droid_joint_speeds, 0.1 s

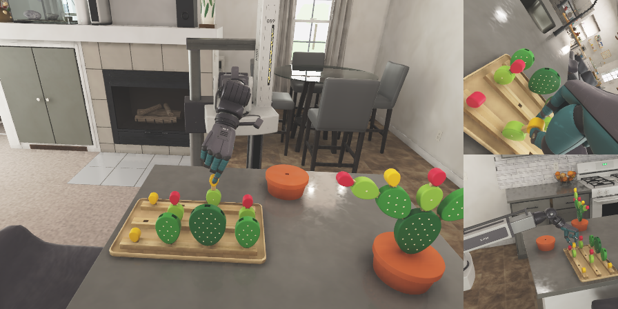R joints 7 99 112 -17 -61 2, 738 -134 116, -1 -28 -96, 98 -19 4, 0, tips 15 36 121, 16 63 122, 7 33 70, -8 29 64, -17 31 57. Torso joints 625. Base. Camera 1416 -187 507, -89 12 -43, 13 99 2

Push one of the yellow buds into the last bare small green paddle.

[0.00, 0.00, 0.000, 0.00, 0.00, 0.00, 1.00, 0.000, 0.000, 0.000, 0.000, 0.000, 0.000, 0.000, 0.000, 0.000, 0.000, 0.000, 0.000, 0.000, 0.000, 0.000, 0.000, 0.000, 0.000, 0.00]
